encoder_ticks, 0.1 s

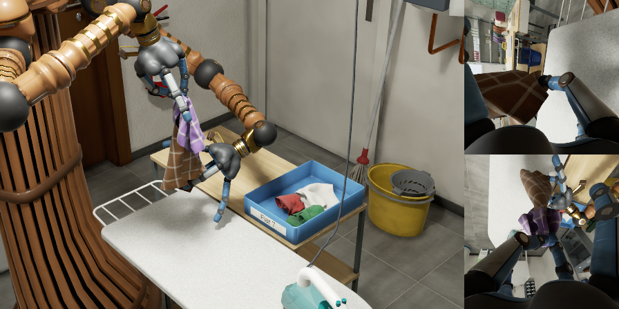R joints 58 94 -66 131 99 -91 36, 551 -168 1358, 23 19 -95, 73 61 30, 0, tips 0 6 171, 115 0 177, 11 16 183, -116 0 177. L joints 27 51 -81 78 115 -89 -30, 532 -91 1025, -66 -62 -43, -45 78 -43, 0, tips 0 5 175, 139 0 161, 0 -13 178, -140 0 160. Torso joints 483. Base. Camera 1269 -1575 2124, -32 80 -52, 93 36 -2
2705,3118,1298,3539,3170,1015,2454,0,0,6,171,115,0,177,11,16,183,-116,0,177,2360,2629,1123,2931,3354,1036,1712,0,0,5,175,139,0,161,0,-13,178,-140,0,160,483,0,0,2048

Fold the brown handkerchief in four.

2742,3100,1276,3546,3157,1015,2423,0,0,17,163,115,0,177,0,-30,149,-116,0,177,2376,2635,1117,2954,3341,1049,1751,0,0,1,173,140,0,160,0,-1,171,-141,-1,159,484,0,0,2048
